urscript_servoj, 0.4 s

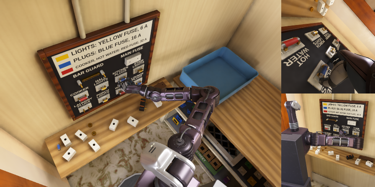R joints 67 88 -91 118 -74 -23 63, 521 -322 1083, 96 -27 0, 27 96 -1, 28, tips 13 12 104, 13 67 105, 6 38 53, -9 36 47, -18 35 43. Torso joints 700. Base. Camera 95 136 1906, 31 -46 -83, -76 -65 8
servoj([1.1692, 1.5410, -1.5834, 2.0600, -1.2895, -0.3966, 1.0986])
rq_move(165)
set_thumb([0.013, 0.012, 0.104])
set_index([0.013, 0.067, 0.105])
set_middle([0.006, 0.038, 0.053])
set_ring([-0.009, 0.036, 0.047])
set_little([-0.018, 0.035, 0.043])
set_torso([0.700])
set_base([0.000, 0.000, 0.0000])

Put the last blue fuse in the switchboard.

servoj([1.1388, 1.6068, -1.5966, 2.1676, -1.2471, -0.4439, 1.0268])
rq_move(142)
set_thumb([0.013, 0.006, 0.104])
set_index([0.013, 0.071, 0.105])
set_middle([0.006, 0.037, 0.061])
set_ring([-0.009, 0.034, 0.053])
set_little([-0.017, 0.033, 0.049])
